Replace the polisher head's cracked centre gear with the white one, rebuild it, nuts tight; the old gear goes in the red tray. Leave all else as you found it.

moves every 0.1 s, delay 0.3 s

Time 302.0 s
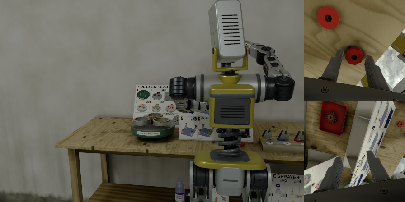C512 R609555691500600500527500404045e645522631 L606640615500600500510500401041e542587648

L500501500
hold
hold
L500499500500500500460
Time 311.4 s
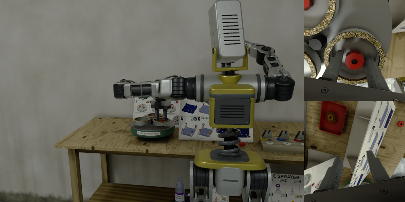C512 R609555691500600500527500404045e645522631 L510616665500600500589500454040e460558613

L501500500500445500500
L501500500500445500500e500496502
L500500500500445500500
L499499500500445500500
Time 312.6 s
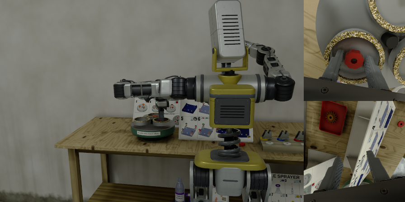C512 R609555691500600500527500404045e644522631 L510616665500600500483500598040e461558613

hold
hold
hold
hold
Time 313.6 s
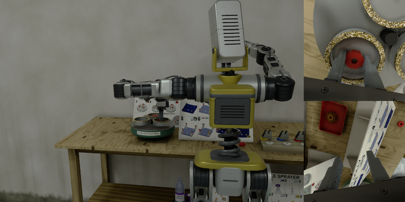C512 R609555691500600500527500404045e644522631 L510616665500600500505500600030e461558613

L500500500499555500500
L500500500500555500500
L500500500500555500500
L500500500500555500500
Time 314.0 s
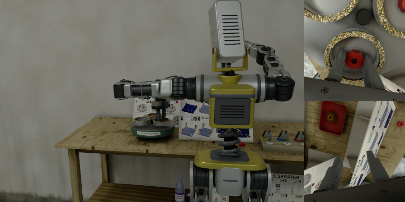C512 R609555691500600500527500404045e644522631 L510616665500600500577500564030e460558613

L500500500500555500500e500497501
L500500500500555500500
L500500500500555500500
L500500500500555500500
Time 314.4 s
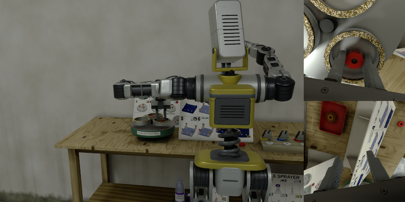C512 R609555691500600500527500404045e644522631 L510616665500600500599500486030e460558613

L500500500500555500500
L500500500500555500500
L500500500500555500500
L500500500500555500500
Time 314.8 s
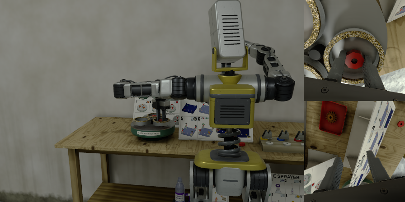C512 R609555691500600500527500404045e644522631 L510616665500600500556500417030e460558613

L500500500500555500500
L500500500500555500500
L500500500500555500500e500497501
L500500500500555500500
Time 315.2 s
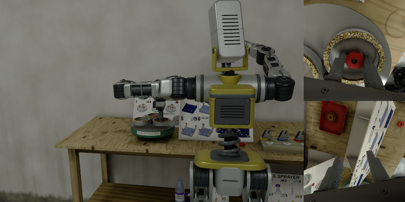C512 R609555691500600500527500404045e644522631 L510616665500600500476500403030e460558613

L500500500500555500500
L500500500500555500500
L500500500500555500500
L500500500500555500500
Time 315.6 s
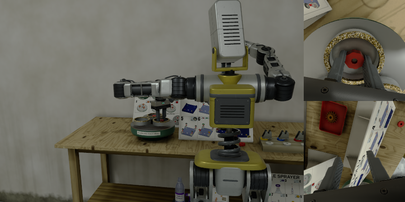C512 R609555691500600500527500404045e645522631 L510616665500600500412500452030e461557613

L500500500500552500500
L500500500500537500500
L500500500500519500510
L500500500500507500500
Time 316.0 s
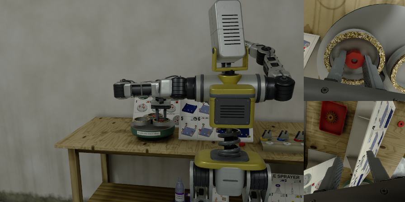C512 R609555691500600500527500404045e645522631 L510616665500600500405500532030e461558613

hold
hold
hold
hold
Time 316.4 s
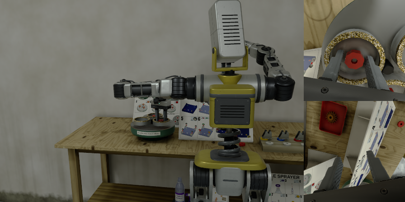C512 R609555691500600500527500404045e645522631 L510616665500600500417500556040e461558613

L500500500500477500500
L500500500500454500500
L500500500500446500500
L500500500500445500500e500497501
L500500500500445500500
L500499500500445500500
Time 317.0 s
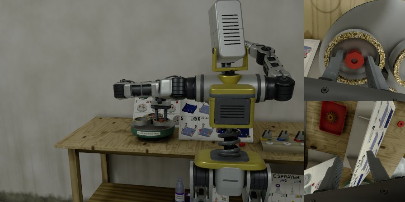C512 R609555691500600500527500404045e645522631 L510616665500600500406500535040e461558613

L500500500500445500500
L500500500500445500500
L500500500500445500500
L500500500500445500500
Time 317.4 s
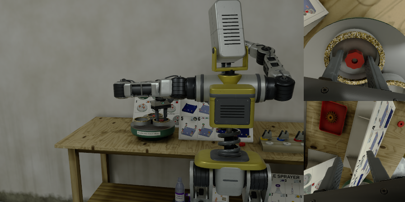C512 R609555691500600500527500404045e645522631 L510616665500600500416500445040e461557613

L500500500500445500500
L500500500500445500500
L500500500500445500500
L500500500500445500500
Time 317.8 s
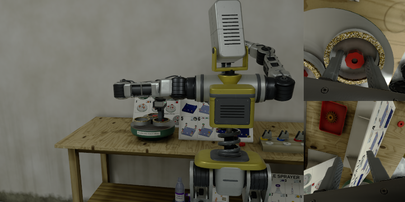C512 R609555691500600500527500404045e645522631 L510616665500600500474500403040e461558613

L500500500500445500500e500497501
L500500500500445500500
L500500500500445500500
L500501499499446500500
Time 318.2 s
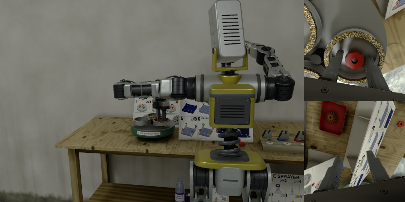C512 R609555691500600500527500404045e645522631 L510616665500600500563500422040e460558613

L500500500500446500500
L500500500500445500500
L500500500500445500500
L500500500500445500500
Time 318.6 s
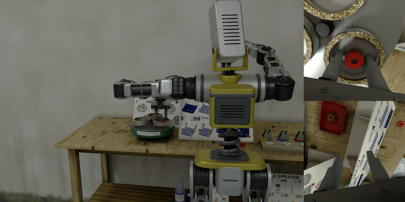C512 R609555691500600500527500404045e645522632 L510616665500600500600500494040e461558613

L500500501500445500500
L500500500500445500500
L500500500500445500500
L500500500501448500500e500498500
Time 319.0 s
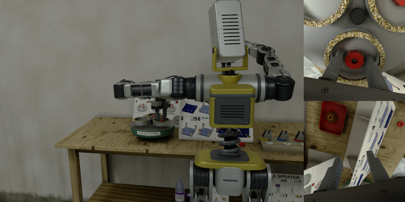C512 R609555691500600500527500404045e645522632 L510616665500600500572500570040e461558613

L500500500501464500500
L500500500500481500500
L500500500
L500500500500498500500
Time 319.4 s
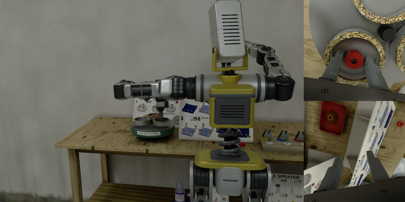C512 R609555691500600500527500404045e645522632 L510616665500600500498500600040e461558613

hold
L500500500500500500460
hold
hold
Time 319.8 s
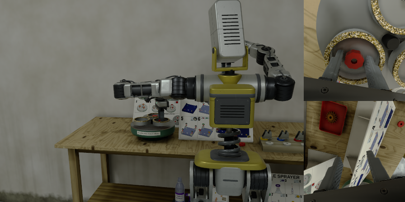C512 R609555691500600500527500404045e645522631 L510616665500600500481500598040e461558613

hold
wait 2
L500500500500524500500
L500500500500547500500
L500500500500554500500
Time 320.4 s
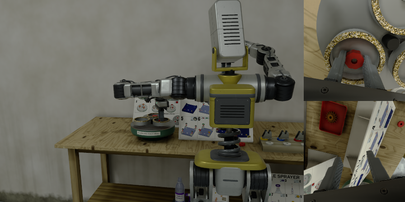C512 R609555691500600500527500404045e645522631 L510616665500600500481500598030e461558613

L500500500500555500500
L500500500500555500500
L500500500500555500500
L500500500500555500500e500497501
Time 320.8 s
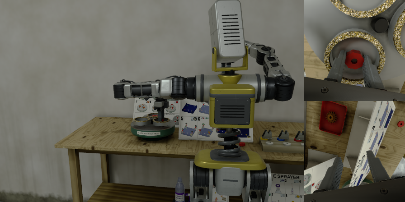C512 R609555691500600500527500404045e645522631 L510616665500600500545500589030e461558613

L500500500500555500500
L500500500500555500500
L500500500500555500500
L500500500500555500500
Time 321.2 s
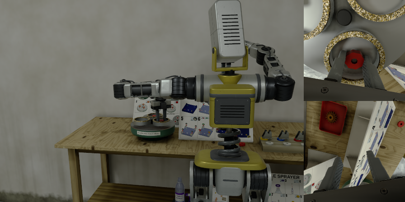C512 R609555691500600500527500404045e645522631 L510616665500600500596500527030e461558613

L500500500500555500500
L500500500500555500500
L500500500500555500500
L500500500500555500500
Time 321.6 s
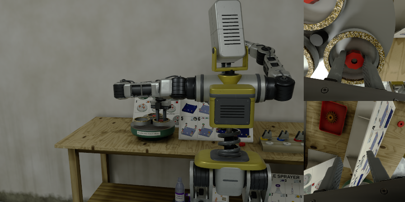C512 R609555691500600500527500404045e645522631 L510616665500600500585500447030e461558613

L500500500500555500500
L500500500500555500500e500497501
L500500500500555500500
L500500500500555500500
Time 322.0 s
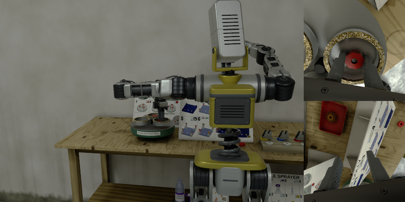C512 R609555691500600500527500404045e645522631 L510616665500600500518500402030e461558613

L500500500500555500500
L500500500500555500500
L500500500500555500500
L500500500500555500500
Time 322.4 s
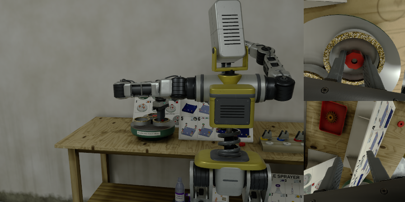C512 R609555691500600500527500404045e645522631 L510616665500600500439500421030e460558613

L500500500500555500500
L500500500500555500500
L500500500500552500500
L500500500500537500500
